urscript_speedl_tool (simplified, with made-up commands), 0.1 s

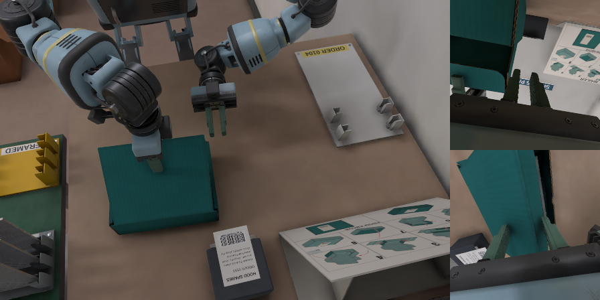R -147 622 346, 0 100 1, -14 -1 99, 56. L -18 673 439, 10 5 -99, 99 -6 10, 18. Base. Camera 799, 0 87 50, 100 0 0

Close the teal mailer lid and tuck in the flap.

right: speedl(in_tool([0.000, 0.043, 0.053, 0.48, 0.02, 0.00]), a=5)
right: rq_move(126)
left: speedl(in_tool([-0.038, 0.080, 0.071, 0.08, 0.35, 0.49]), a=5)
left: rq_move(213)
set_base([0.000, 0.000, 0.00])
